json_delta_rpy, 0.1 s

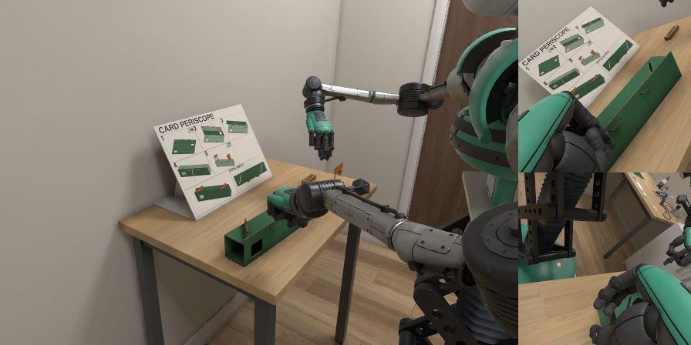R 447 -226 163, -1 2 -100, -58 81 2, 17, tips 15 31 124, 24 63 126, 7 63 125, -10 41 66, -22 39 59. L 419 149 117, 18 -26 -95, -70 64 -31, 0, tips 22 -46 81, 17 -49 125, 6 -43 74, -10 -40 66, -20 -32 66. Base. Camera 195 815 530, 38 -84 -38, -91 -42 1

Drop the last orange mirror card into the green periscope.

{"right": {"position": {"x": -3.6, "y": -17.0, "z": -1.8}, "rotation": {"roll": 0.0, "pitch": 0.1, "yaw": 6.9}}}
